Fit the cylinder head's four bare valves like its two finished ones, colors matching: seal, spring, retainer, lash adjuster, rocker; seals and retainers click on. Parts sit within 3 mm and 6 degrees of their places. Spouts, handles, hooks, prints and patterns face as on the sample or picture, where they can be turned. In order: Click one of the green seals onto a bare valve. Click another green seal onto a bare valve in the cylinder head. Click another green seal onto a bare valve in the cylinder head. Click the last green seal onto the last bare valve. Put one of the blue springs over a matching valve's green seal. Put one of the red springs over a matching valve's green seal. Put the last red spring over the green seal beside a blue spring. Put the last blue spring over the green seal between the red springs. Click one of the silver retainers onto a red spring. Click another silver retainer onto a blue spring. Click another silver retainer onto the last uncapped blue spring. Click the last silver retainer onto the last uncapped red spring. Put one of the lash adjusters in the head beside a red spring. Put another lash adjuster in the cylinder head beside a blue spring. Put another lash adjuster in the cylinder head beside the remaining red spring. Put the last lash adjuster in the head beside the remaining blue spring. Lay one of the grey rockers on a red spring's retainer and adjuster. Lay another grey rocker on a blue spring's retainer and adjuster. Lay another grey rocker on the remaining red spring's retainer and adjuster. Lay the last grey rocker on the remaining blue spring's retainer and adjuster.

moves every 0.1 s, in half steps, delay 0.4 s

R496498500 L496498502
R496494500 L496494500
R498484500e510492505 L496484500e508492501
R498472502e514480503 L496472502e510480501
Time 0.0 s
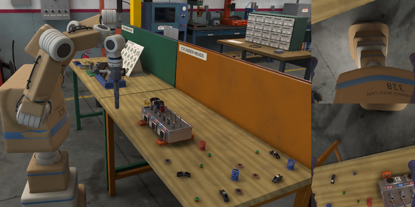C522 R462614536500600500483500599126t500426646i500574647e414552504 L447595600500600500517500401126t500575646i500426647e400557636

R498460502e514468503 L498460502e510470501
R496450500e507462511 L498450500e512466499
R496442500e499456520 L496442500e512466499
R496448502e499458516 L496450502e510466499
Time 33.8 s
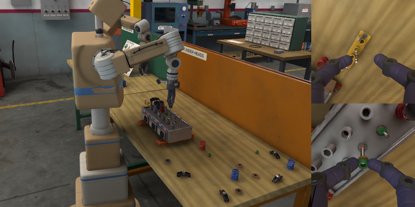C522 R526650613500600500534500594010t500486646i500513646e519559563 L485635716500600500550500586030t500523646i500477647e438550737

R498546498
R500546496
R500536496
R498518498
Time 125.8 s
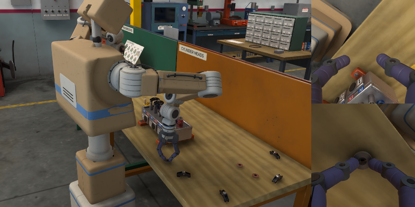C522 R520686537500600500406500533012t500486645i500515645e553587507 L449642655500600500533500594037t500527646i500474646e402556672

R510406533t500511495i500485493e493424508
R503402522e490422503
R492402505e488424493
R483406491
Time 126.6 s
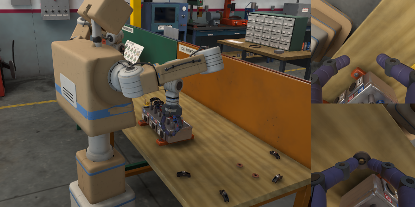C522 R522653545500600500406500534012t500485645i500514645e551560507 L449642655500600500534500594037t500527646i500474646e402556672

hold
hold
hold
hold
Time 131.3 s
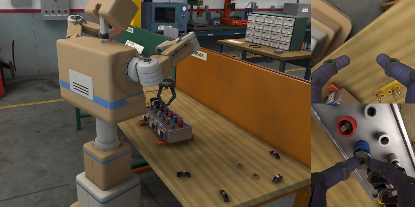C522 R520652624502600501400502508012t500485645i500514645e539561577 L433642679500600500516500599037t500527646i500474646e383556687

R500526494t500528484i500462475
R500518496
R500520496
R500524496
R500526496500500500500
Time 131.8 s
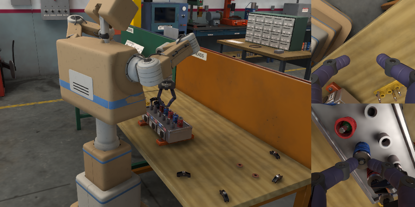C522 R520655624502600501400502508012t500485645i500514645e539563578 L433642679500600500516500599037t500527646i500474646e384555687

R500524496
R500510496
R500498496
R500496496
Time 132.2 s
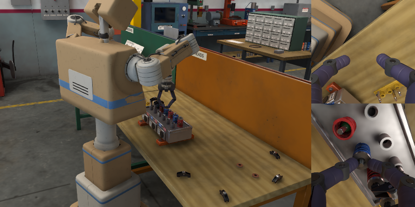C522 R520656624503600502400502508012t500485645i500514645e539563578 L433642679500600500516500599037t500527646i500474646e384555687

hold
hold
R500496496
hold
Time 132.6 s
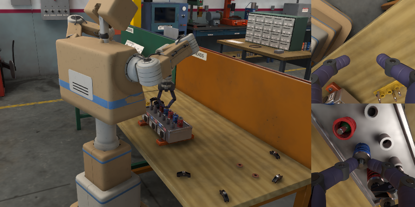C522 R520656624502600501400502508012t500485645i500513645e539563578 L433642679500600500516500599037t500527646i500474646e384555687

hold
Rt500525486i500465478
Rt500513494i500480490
Rt500499500i500500499
Rt500493501i500508501
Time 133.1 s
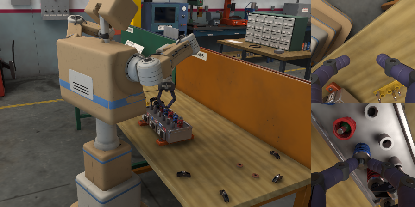C522 R520656624502600502400502508012t500485645i500513645e539563578 L433642679500600500516500599037t500527646i500474646e384555687

Rt500492502i500510502
hold
Rt500498500i500504501
hold
R503484492i500499500
R509460485
R524450466t500497500i500502500
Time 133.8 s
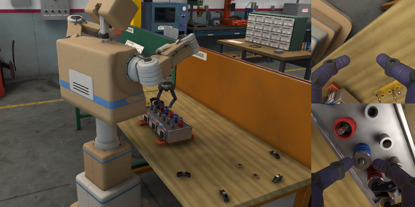C522 R520655624502600502400502508029t500477647i500522647e539563578 L433642679500600500516500599037t500527646i500474646e384555687

R546458439
R563474420
R572484413e561482420
R572494413e554486417
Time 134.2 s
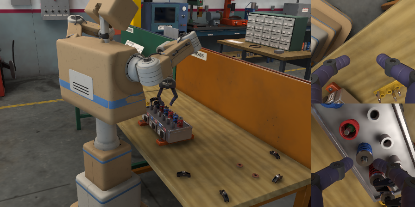C522 R522649621502600502400502508028t500478646i500522647e542559574 L433642679500600500516500599037t500527646i500474646e384555687

R570498410498500502500
R570502410
R570506412
R570510414
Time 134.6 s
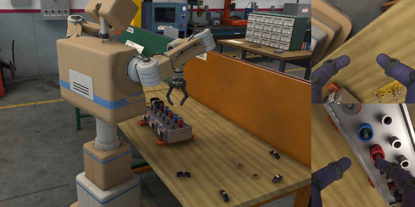C522 R537646604502600502400502508032t500475646i500524647e556555557 L433642679500600500516500599037t500527646i500474646e383556687

R570512412
R568514414
R568518414498500500500e511516419
R568520414e505516422
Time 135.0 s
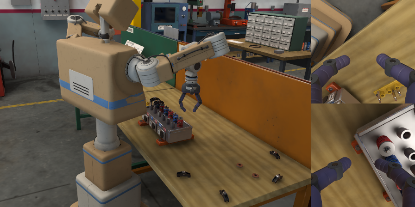C522 R552647585501600502400501508033t500475646i500524647e565557536 L433642679500600500516500599037t500527646i500474646e383556687

R570520414e501520426
R570522416
R568526416
R566528418
